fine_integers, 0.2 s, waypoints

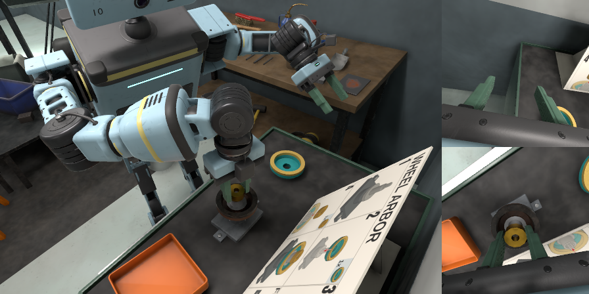R 576 -12 106, 1 0 -100, 2 100 0, 35. L 514 350 152, 76 17 -63, 21 -98 -1, 70. Camera 904 -225 586, -65 37 -67, 54 84 -6
57643,-1201,10609,356,31363,66,3456,51441,35010,15227,-27349,-2783,-13096,7045

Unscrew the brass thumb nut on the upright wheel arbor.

57659,-1280,10592,-7102,30562,-59,2343,51440,34974,15238,-27346,-2782,-13093,7045
